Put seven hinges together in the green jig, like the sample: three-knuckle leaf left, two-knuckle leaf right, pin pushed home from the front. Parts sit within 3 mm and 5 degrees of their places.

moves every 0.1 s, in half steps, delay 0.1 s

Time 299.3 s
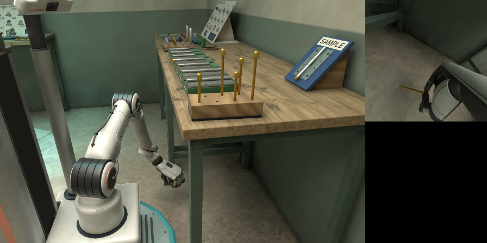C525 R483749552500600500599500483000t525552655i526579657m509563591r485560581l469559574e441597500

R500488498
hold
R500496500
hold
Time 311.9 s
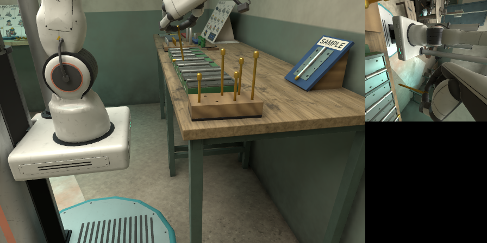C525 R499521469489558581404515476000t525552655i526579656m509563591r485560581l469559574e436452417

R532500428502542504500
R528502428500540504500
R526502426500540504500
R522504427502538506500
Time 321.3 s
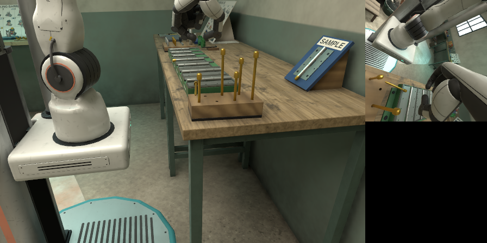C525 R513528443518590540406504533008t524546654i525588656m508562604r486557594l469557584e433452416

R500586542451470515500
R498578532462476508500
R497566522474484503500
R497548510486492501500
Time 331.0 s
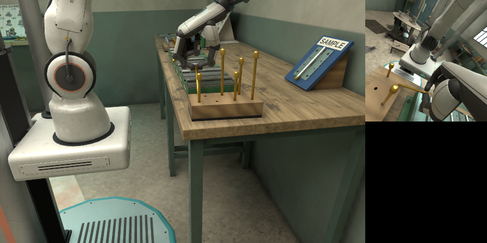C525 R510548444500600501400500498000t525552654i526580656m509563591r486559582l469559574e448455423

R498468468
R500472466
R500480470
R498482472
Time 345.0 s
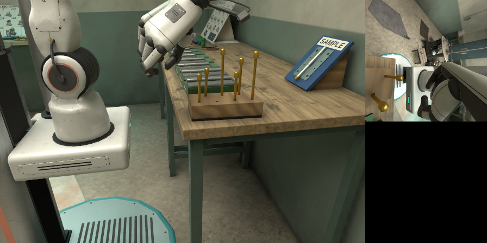C525 R485543422466582546437516424012t525543655i525590657m509562605r486557594l470556584e426452417

R585474509488424509500
R595474513488432509500
R593480513488442509500
R579488512490454507500
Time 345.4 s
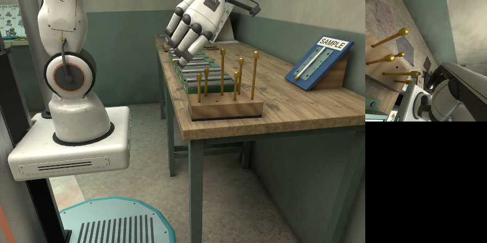C525 R501538422443581511489506401012t525543655i525590657m509562605r486557594l470556584e442453421

R556502507494468504500
R532514500496480502500
R514514497
hold
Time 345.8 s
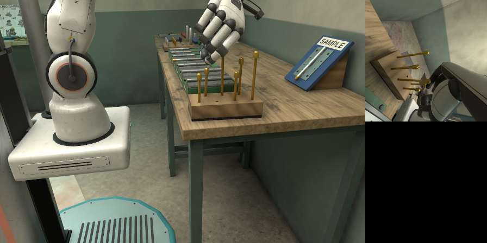C525 R514538423438578491515500401012t525543655i525590657m509562605r486557594l470556584e452456426

hold
hold
hold
hold
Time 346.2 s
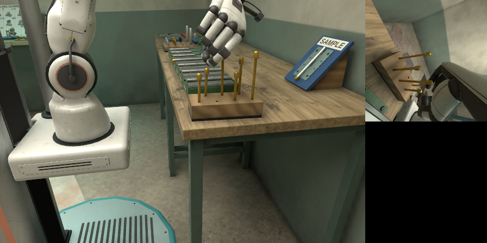C525 R514538423439579490515500401012t525543655i525590657m509562605r486557594l470556584e452456426

R498498496
hold
hold
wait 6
R498510498
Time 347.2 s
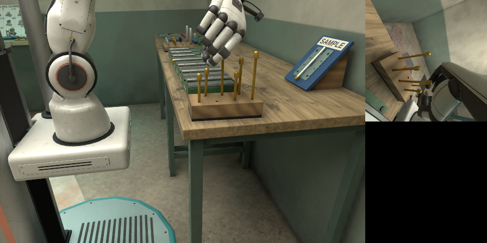C525 R514538422439579491515500401012t525543655i525590657m509562605r486557594l470556584e452456426

R496522496500498498500
R496528494
R494526494
R494522496
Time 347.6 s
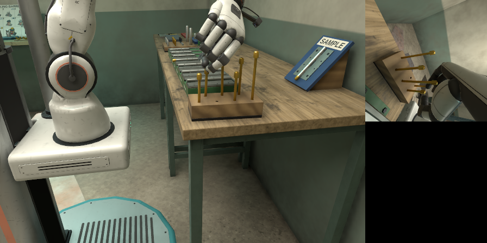C525 R514543421439579490516500401012t525543655i525590657m509562605r486557594l470556584e452456426

R496514496
R498506498
R498502498
hold
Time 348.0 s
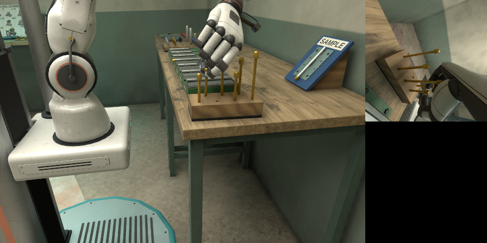C525 R513546421439579490516500401012t525543655i525590657m509562605r486557594l470556584e452456426

Rt500503500i501497500
Rt500505500i501495500
Ri501495500
Rt499503500i500495500
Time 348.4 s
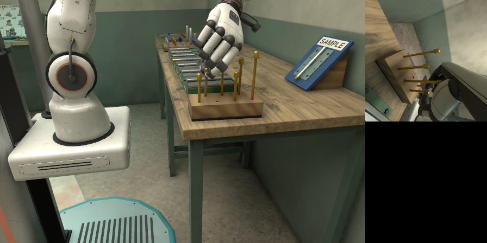C525 R513546421440579490516500401006t525547655i525587657m509562605r486557594l470556584e452456426

Rt499502500i500495500
Rt500502500i500495500
Rt500503500i500495500
Rt501504500i501494500
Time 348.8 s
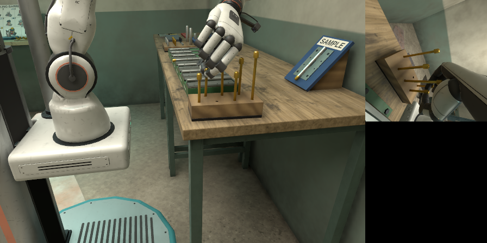C525 R513546421440579490516500401001t524549655i526581657m509562605r486557594l470556584e452456426

Rt501502498i501497498m499500499r500500499
Rt501507496i501493495m500500496r500500496l500500497
Rt501512493i502489492m500499495l501500496
Ri502489493m500500495r500500496l501501496
R500496500t501513495i502488494m500500495r500500496l501501496
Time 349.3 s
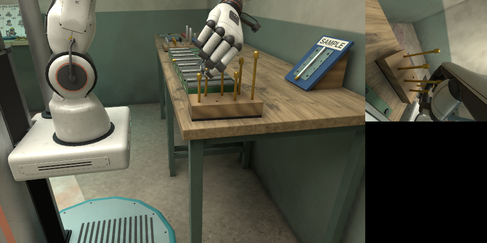C525 R513546421440579490516500401000t524551654i526579656m509562602r486557591l470556582e452456426

R500490498m500500495r500500496
R498486496m500500496r500501496l501501497
R498480494m500500496r500501496l500501497
R496478496m500500496r500501496l500501497
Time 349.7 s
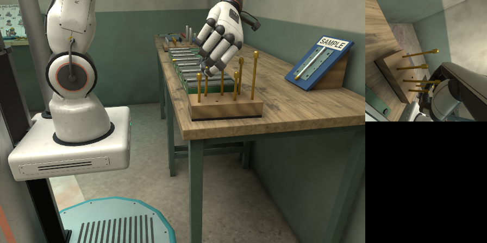C525 R513545421440579490516500401000t524552654i526579656m509562596r486557586l470557578e451456426

R498484498m500500496r499501496l500501497
hold
Rm500502498r499502498l500501498
hold
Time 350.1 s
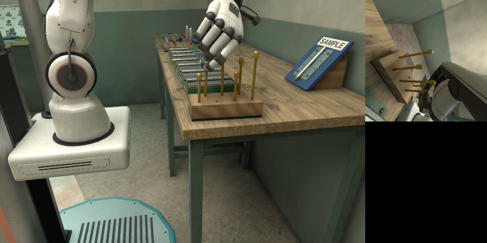C525 R513542420440579490516500401000t524552654i526579656m509562591r486558581l469559574e450455425

R498502498
R498510498m500501499r500502498
R498520498
R498520500
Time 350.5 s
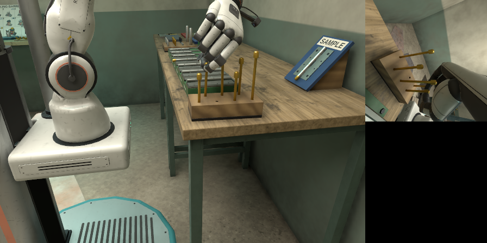C525 R513543420440579490516500401000t524552654i526579656m509564590r486560580l469559573e450455425

R498514500t502509496i502490495
Rt501503499i501497499r500499500
Rt500499500i500501500
Rt500499500
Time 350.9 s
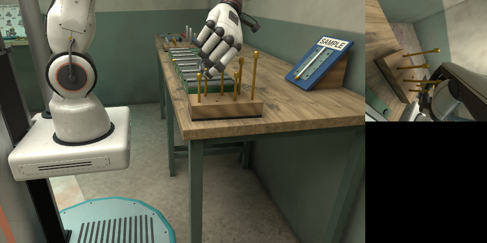C525 R512546421439579490516500401000t524551654i526580656m509564589r486561580l469559572e452456426

Rt500498499i500501499
Rt500498499i500502499
Rt500494501i499507500m500499503r500500502l500499502
Rt500493501i499509500m500499508r500499502
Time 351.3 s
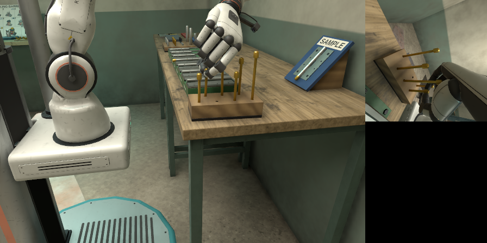C525 R512546421440579490516500401003t524548653i526582656m509564589r486560580l469559573e451456426

Rt500496501m500499508r500498508l501497507
Ri499502500m499500509r500498506l501498505
Rm499499508
Rm500500503r500500503l500500502
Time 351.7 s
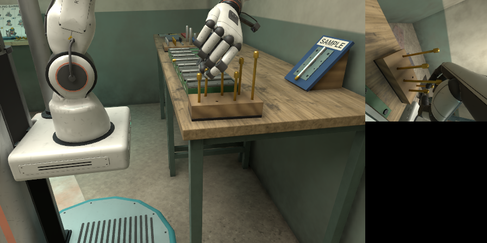C525 R512546421440579490516500401012t524543655i525590656m509563598r486558587l469556579e451456426

Rm500500503r500500503l500500502
R502498498m500500503r500500503l501500502
R504498500t500503500i500497500r500500505l501499504
Rt500505500i500495500
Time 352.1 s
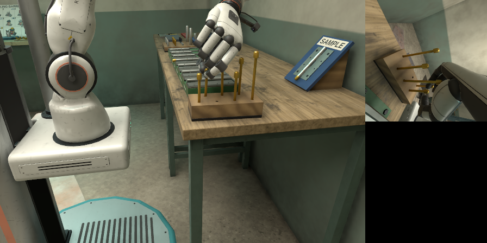C525 R513546420440579490516500401011t524543655i525590656m509562604r486557590l469556581e451456426

hold
Rt500503500i501495500
R500498498t500502500i501495500
Rt500502500i501495500
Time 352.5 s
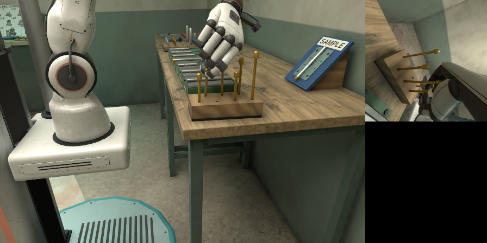C525 R513546421440579490516500401004t524548655i525586657m509562605r486557594l470555584e452456426

Rt500503500i500495500
Rt500504500i500495500
Rt500501498i500497498r500500499
Rt501506496i501493495m500500496r500500496l500501497
